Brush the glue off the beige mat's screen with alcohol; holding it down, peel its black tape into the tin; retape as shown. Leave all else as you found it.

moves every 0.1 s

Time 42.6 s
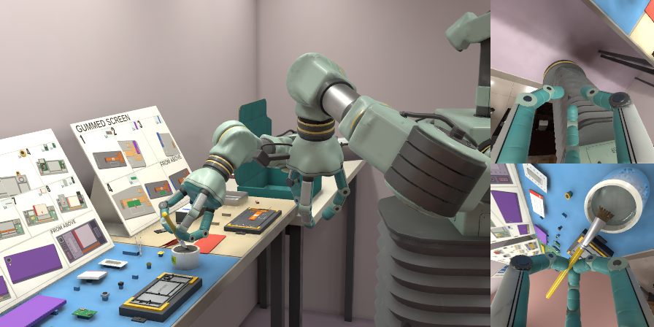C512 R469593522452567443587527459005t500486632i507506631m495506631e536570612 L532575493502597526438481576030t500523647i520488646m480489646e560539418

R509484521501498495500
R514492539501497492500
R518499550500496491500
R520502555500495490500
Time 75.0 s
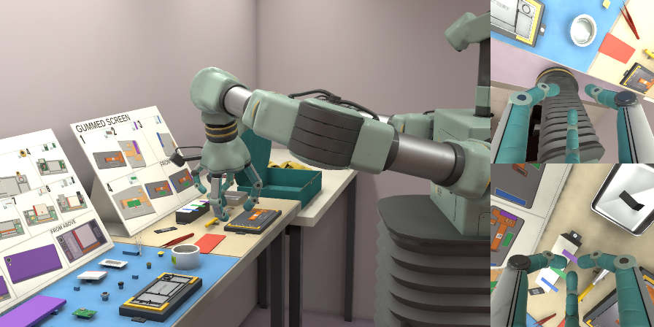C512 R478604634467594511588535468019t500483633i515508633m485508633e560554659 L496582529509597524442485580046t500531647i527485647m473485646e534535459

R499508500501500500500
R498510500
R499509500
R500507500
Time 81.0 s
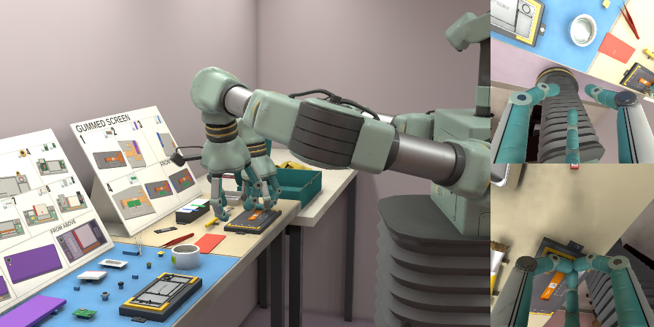C512 R516613628516599494593483467004t500492630i509505631m490506632e568555666 L496582529509597524442485580046t500531647i527485647m473485646e534535459

R504501499t500490504i506504502
R504501499t500489504i508505502m495503501
R504501499t500489505i508506502m496503501
R504501499t500487505i509508502m496502500
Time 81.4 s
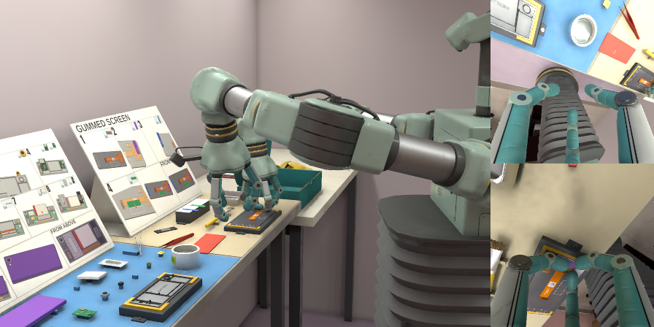C512 R516613628515599494593483467013t500486630i512505631m486508633e569555667 L496582528509597524442485580046t500531647i527485647m473485646e534535459

R504501500t500488505i504504501m498501500
R503501500t500489505i500501500
R502498500i498498500
R502496500t500492506
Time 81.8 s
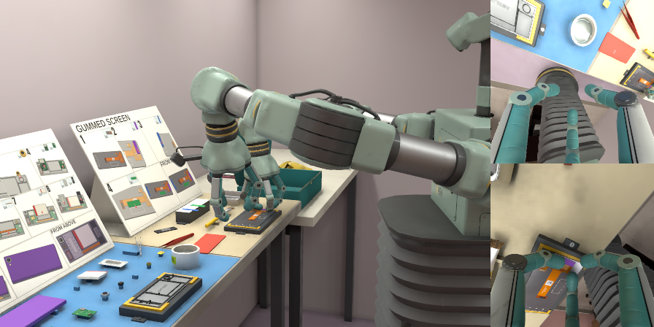C512 R517613628515599494593483467025t500480631i518511633m483510633e569555667 L496582528509597524442485580046t500531647i527485647m473485646e534535459

R505494499
R509494497t500496505
R513497496t500498503
R514501495t500501501 L502498499500500500500
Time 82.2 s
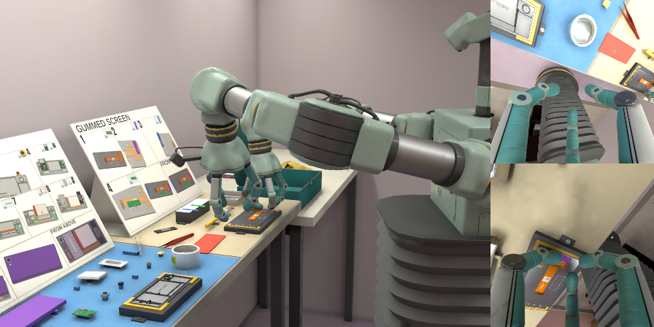C512 R519611627516599494593483467027t500474636i517510633m483510633e570554668 L496582529509597524442486580046t500531647i527485647m473485646e534535459

R511504496t500503499
R505506498t500504499
R500505500t500504499
R496504501t500503500
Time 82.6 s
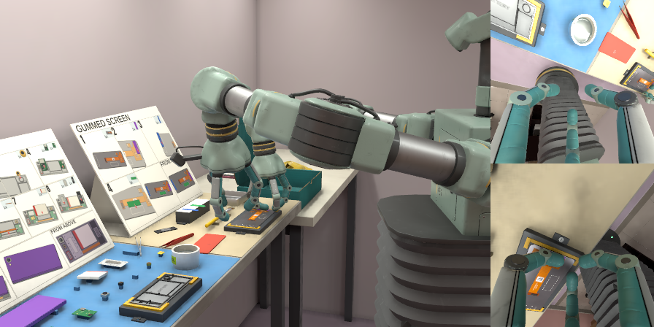C512 R521612626515599494593484467024t500479634i517510633m483510633e571555669 L496582528509597524442486580046t500531647i527485647m473485646e534534459

R494503502t500502500
R492502503
R491501503
R490500503t500496502
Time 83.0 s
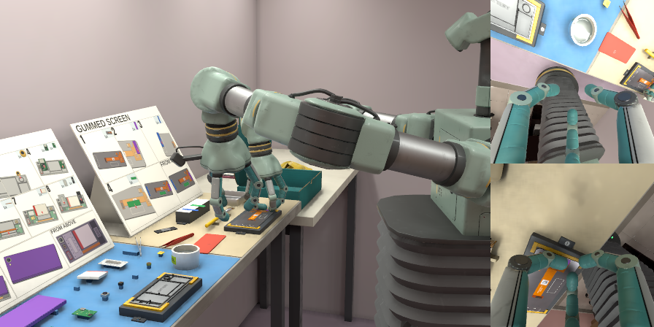C512 R519612627516599494593483467021t500484631i517510633m483510633e570555668 L496582529509597524442486580046t500531647i527485647m473485646e534534459

R491500503
R492500503t500495503
Rt500495503
Rt500495503
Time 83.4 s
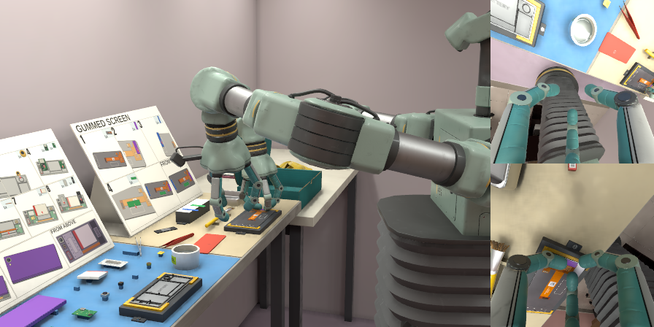C512 R516612628516599494593483467021t500483631i517510633m483510633e568555666 L496582529509597524442486580046t500531647i527485647m473485646e534534459

R499500500t500495504
Rt500495504
Rt500495504
R500500499t500498501i499499499m501499499
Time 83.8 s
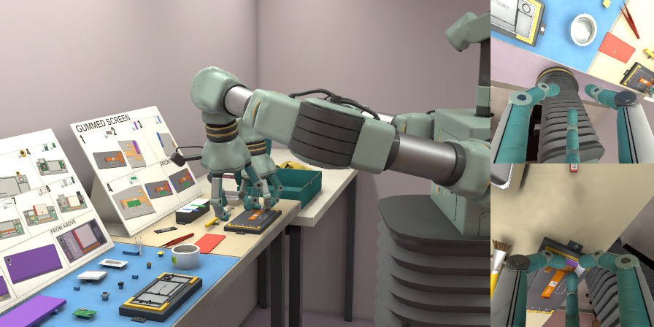C512 R516612629516599494593483467022t500482632i517510633m483510633e568554666 L496582529509597524442486580046t500531647i527485647m473485646e534534459

R498496498t500501500i496498498m503498498
R494489497t500501499
R488478495501500500500
R481471492501500502500t500502499
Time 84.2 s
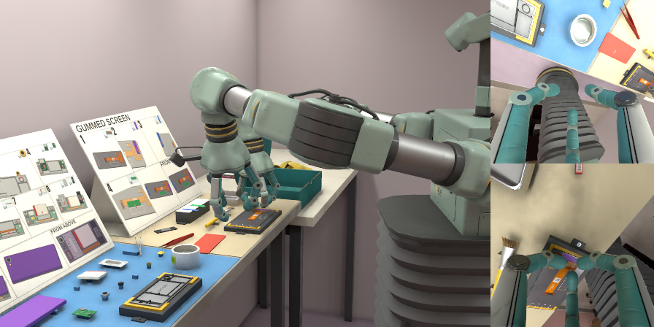C512 R514611628516599494593483467017t500482632i514508631m486508631e566553665 L496582529509597524442486580046t500531647i527485647m473485646e534535459

R469474488503500508500t500499501i501501501m499501501
R459483484505500513500t500501500i499499500m501499500
R451492481507500518500t500500501i502501501m499501501
R448498480507500520500
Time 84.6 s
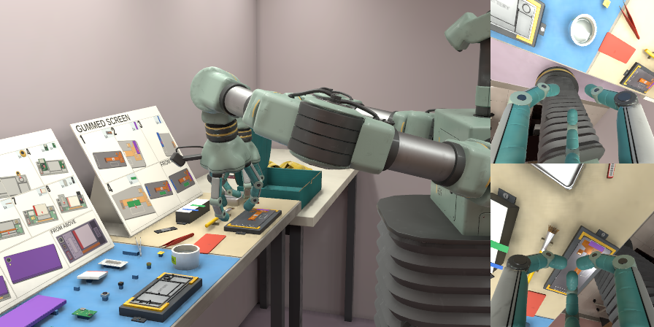C512 R500603624504600499594496467016t500483632i513508632m486508631e560549658 L496582529509597524442486580046t500531647i527485647m473485646e534534459

R447501480507500521500m499501501
R448502480507500521500
R453501482507501520500
R460501484506501517500
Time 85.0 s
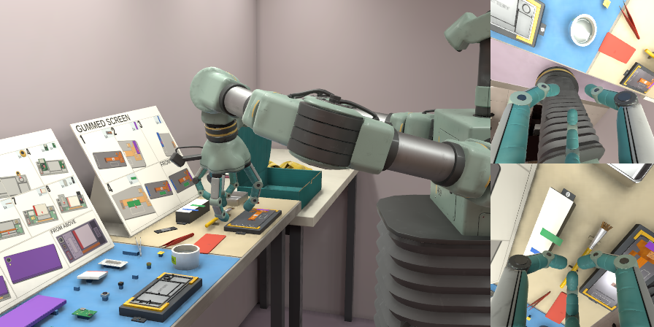C512 R480604617480598508592522467018t500483632i515509632m485509632e553551650 L496582529509597524442486580046t500531647i527485647m473485646e534534459

R470500488504500513500
R480500492503500509500
R490499496
R496499498501500503500
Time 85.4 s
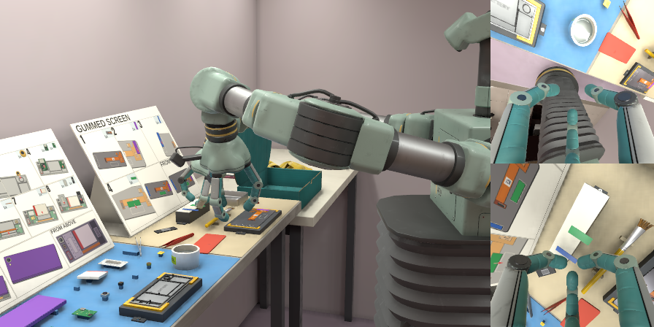C512 R471604614468594512588534468018t500483632i515509632m485509632e549553646 L496582528509597524442486580046t500531647i527485647m473485646e534534459

hold
hold
hold
hold
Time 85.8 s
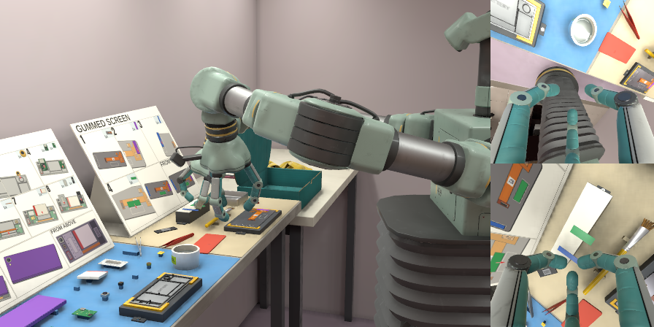C512 R471604614467594512588535468018t500483632i515509632m485509632e549553646 L496582528509597524442486580046t500531647i527485647m473485646e534534459

hold
hold
R502498501
hold
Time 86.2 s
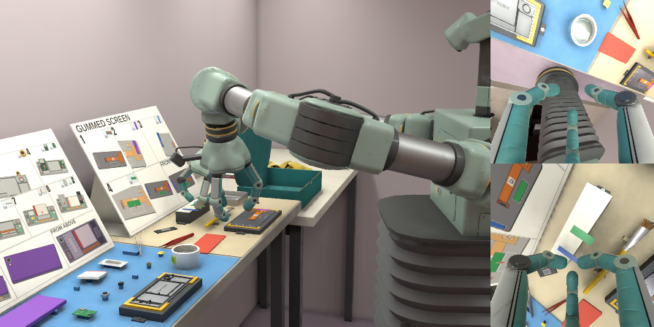C512 R471604614467594512588535468018t500483632i515509632m485509632e550553646 L496582528509597524442486580046t500531647i527485647m473485646e534534459

hold
hold
R500502500
R499505500
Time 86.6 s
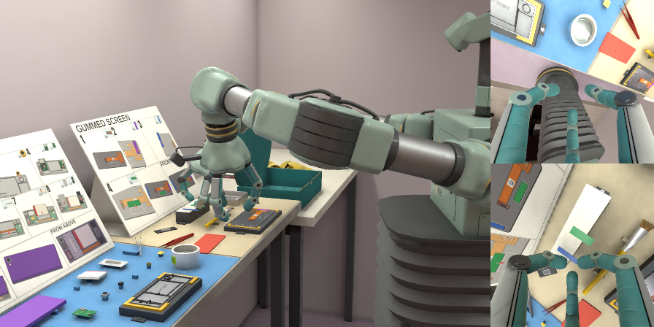C512 R471604614467594512588535468018t500483632i515509632m485509632e550553646 L496582528509597524442486580046t500531647i527485647m473485646e534534459

R498509500
R498510500
R499509500
R500507500
